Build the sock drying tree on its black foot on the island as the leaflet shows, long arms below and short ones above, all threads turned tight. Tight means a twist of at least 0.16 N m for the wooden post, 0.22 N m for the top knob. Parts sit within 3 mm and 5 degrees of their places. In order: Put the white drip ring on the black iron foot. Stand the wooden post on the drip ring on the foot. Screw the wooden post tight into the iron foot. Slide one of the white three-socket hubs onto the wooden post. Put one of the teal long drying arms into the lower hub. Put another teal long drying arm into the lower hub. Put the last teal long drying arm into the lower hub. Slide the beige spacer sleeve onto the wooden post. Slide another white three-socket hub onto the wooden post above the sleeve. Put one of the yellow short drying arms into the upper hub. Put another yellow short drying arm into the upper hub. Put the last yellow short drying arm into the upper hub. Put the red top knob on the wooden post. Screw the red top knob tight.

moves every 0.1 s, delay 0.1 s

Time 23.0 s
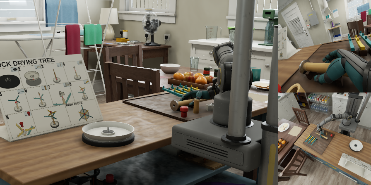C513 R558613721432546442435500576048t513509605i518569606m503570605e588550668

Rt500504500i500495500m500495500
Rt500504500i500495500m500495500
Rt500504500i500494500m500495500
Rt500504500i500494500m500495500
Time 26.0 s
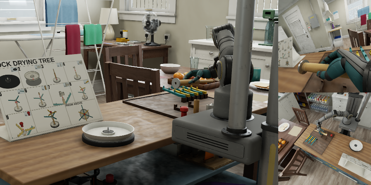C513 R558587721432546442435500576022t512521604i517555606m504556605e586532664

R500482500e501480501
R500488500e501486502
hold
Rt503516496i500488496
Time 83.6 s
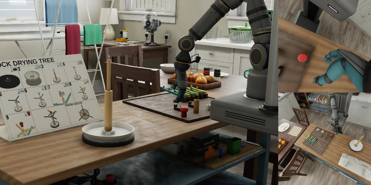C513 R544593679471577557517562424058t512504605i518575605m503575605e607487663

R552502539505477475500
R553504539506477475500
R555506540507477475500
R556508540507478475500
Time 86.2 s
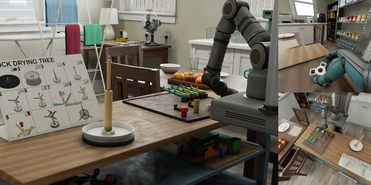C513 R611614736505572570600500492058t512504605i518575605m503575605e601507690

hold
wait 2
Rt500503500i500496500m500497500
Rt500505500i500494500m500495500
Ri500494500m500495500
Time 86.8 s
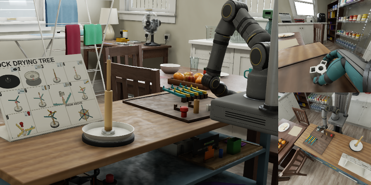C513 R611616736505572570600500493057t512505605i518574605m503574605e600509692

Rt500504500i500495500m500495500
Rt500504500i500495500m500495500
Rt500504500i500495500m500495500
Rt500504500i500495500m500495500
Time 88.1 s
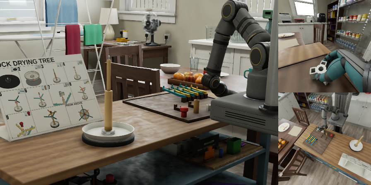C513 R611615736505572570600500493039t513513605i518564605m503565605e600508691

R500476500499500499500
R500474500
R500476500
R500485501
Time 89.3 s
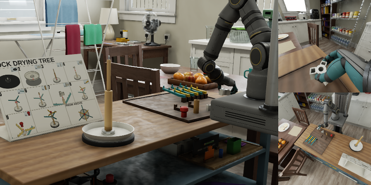C513 R604599730506572569597513478039t513513605i517563605m503564606e605496680

R452478467500526522500
R449477467500527523500
R447477468499527523500e505492487
R446476469498527523500
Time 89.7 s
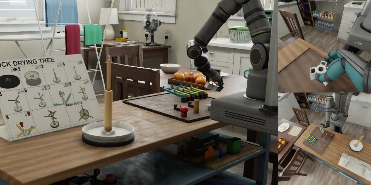C513 R586591718508574567576538448039t513513605i517563605m503564606e606491673

R444476470498528523500
R443475471497528523500
R443475471496528522500
R443474472496528522500
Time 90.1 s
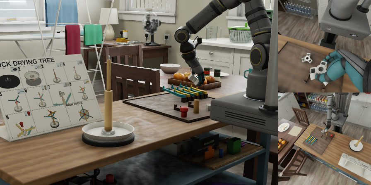C513 R565582706509578562540554426039t513513605i517563605m503564606e607489669

R442473473495528522500
R443472474494528522500
R443471475494528521500
R444470476493528520500
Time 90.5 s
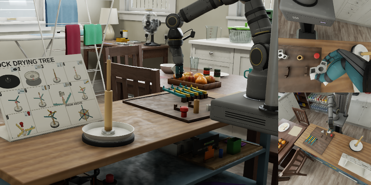C513 R544572695508584553495554416039t513513605i517563605m503564606e606489667

R445470475492528520500
R446469475491528520500
R447468475491528520500
R448467475490528520500
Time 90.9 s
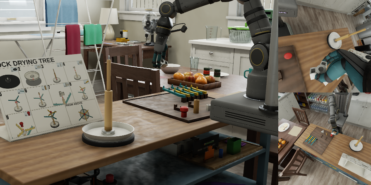C513 R523561685504590542453539421039t513513605i517563605m503564606e604489665

R449467474489528519500
R451467474488528519500
R453468473487528518500
R456468472486528518500
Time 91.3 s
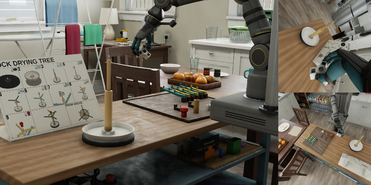C513 R504549674495595529421514441039t513513605i517563605m503564606e601489663

R458470470484527517500
R461472470483527517500
R465475469482527516500
R469478468481526515500
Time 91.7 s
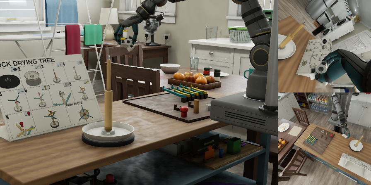C513 R488538662483598513405487472039t513513605i517563605m503564606e599489659

R472482467479526513500
R476487466477525512500t500517497i500489498m501493498
R480491465476524511500
R486497464475523509500
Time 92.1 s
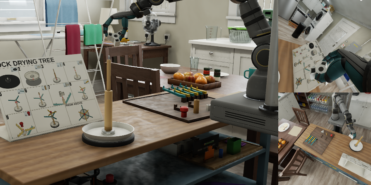C513 R478532649469595495405470511039t512513605i518563605m503564606e596488652

R490501463474522507500
R495507462473522504500
R498511461472521502500
R502514460471519501500
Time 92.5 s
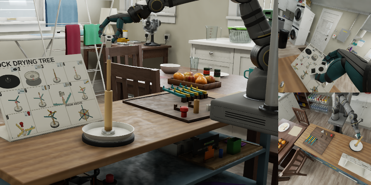C513 R474533634458587474416473547039t512512605i518563605m504564606e594489642

R505516461472518500500
R506515467476514499500
R506513474482511498500
R504507486489506499500
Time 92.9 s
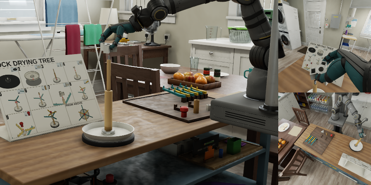C513 R475539619451575456428493569039t512512605i518563605m504564606e594489634

hold
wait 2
Rt502517497
hold
hold
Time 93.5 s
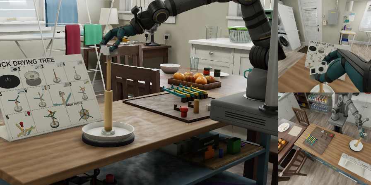C513 R476540616450573453431498572039t512512605i518563605m504564606e595490632

hold
hold
R501503500499501499500
R501506500
R501509500498502498500
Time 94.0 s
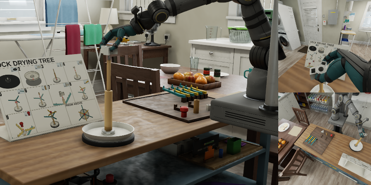C513 R476541616450573453431499572039t512512605i518563605m504564606e594490632

R501510501
R501512501
R501514501
R501519501
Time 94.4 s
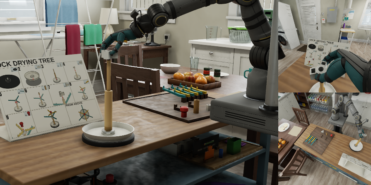C513 R476545616450573453432501574039t512512605i518563605m504564606e593490631

R500524501
R500530500
R501535501
R501537500t503517497
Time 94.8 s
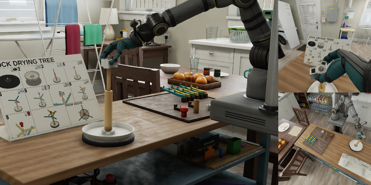C513 R476553616450573453432501574039t512513605i518563605m504564605e591492628

R501537500
R501533500
R501528500
R500520500
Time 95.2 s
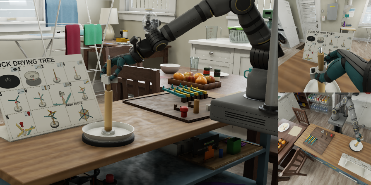C513 R476567616450573453432501574039t513513605i518563605m504564605e588497621

R500512500
R501505500
hold
hold
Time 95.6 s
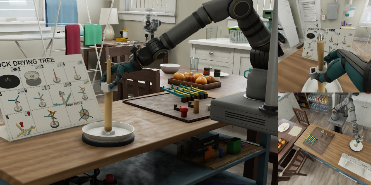C513 R476573616450573453432501574039t513513605i518563605m504564605e586500617

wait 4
Rt500509499i500494499m500496499
R500500500499500500500t500499500i500499500m500499500
Ri500501500m500501500
R500499500t500499500i500501500m500501500
R502494501t500498500i500502500m500502500
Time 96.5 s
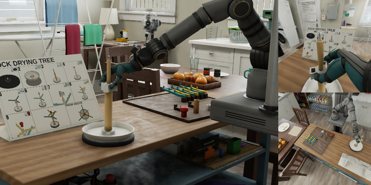C513 R476573616450573453432502574042t513511605i518565605m504566606e586500617

R503489503t500497500i500502500m500503500
R506484506t500494500i500508500m500507500
R508481509t500496500i499507500
R512480512i499504500m500503500
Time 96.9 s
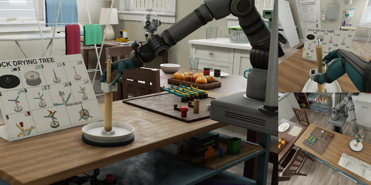C513 R478569617450573453432502574052t513507605i518571605m504571606e588498619

R514481514
R516485516
R515489515
R510494510
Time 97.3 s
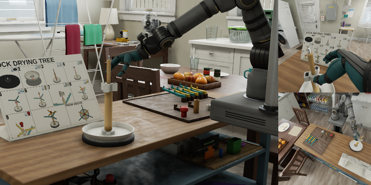C513 R483563622450573453432502574055t513506605i517573605m504573606e593493624

R505497504
hold
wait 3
R500499502
hold
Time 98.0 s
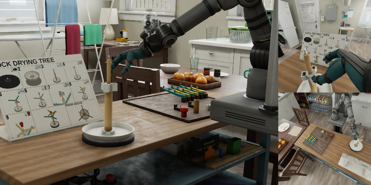C513 R485562623450573453432502574055t513506605i517573605m504573606e596491626

R501499502
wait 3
Rm500499499
Rt499496500i499505500m500490497
Rt499490500i497510500m500474484
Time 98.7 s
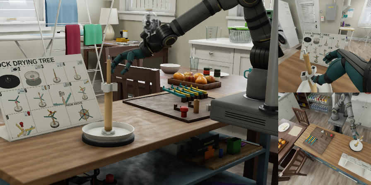C513 R485562623450573453432502574054t513506605i517573605m504572605e596491626

Rt500486499i496511499m501469470
Rt501488498i497511498m501477467
Rt500493499m501490477
Ri499503499
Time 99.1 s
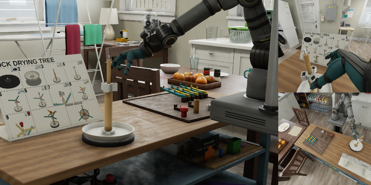C513 R485562623450573453432502574059t513492604i513588604m505538572e596491626

Rt500499500m500498494
Rm500499496
R503501508501502499500t500505501i500490501
R508503519502505498500t500511501i500485501
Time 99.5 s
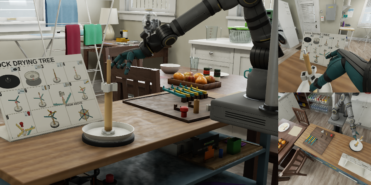C513 R485562624450573453432502574060t513490603i513588604m505536563e596491626

R516506535503509497500t500512501i500485501
R522509549503513496500t500512500i500486500
R526511558503516495500t500511500i500487500
R529512563503517495500t500512500i500488500
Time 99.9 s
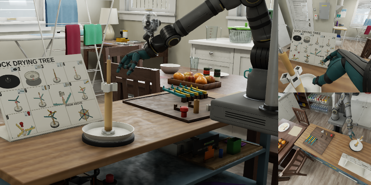C513 R491564638448576462442501582035t513504605i513568605m505536563e598490625

R530513565503518496500t500511500i500495500
R531513566502518497500t500509500i500496500
R531513566501518498500t500499500
R531513566501518498500t500503499i501491499m500501498
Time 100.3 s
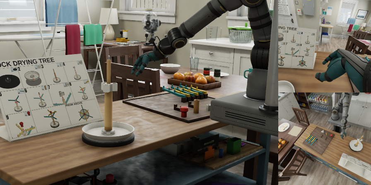C513 R502570662445580476463501593019t513516605i513560605m505536563e599490624

R531512565501518499500t500503500i500498500m500501500
R531511565501518499500t500505500
R532511565501518499500t500502500i499500500
R532512565500518499500t500508498i500492498m500500498
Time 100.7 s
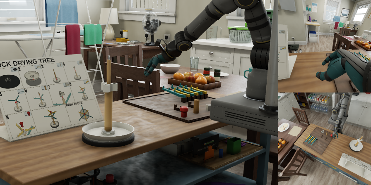C513 R513574687442581490485501599015t513519604i513557605m505537562e595491625

R532512565500518499500t500501500i500501500m500499500e477509515
R531511565500517500500
R531512565500517499500m500500501
R531513565500518498500
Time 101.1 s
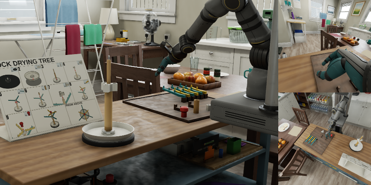C513 R525579712442581503508501600013t513521604i513557605m505536562e588494631

R531514564500519498500
R531516563500519497500
R531519563500520497500
R531521562499520496500
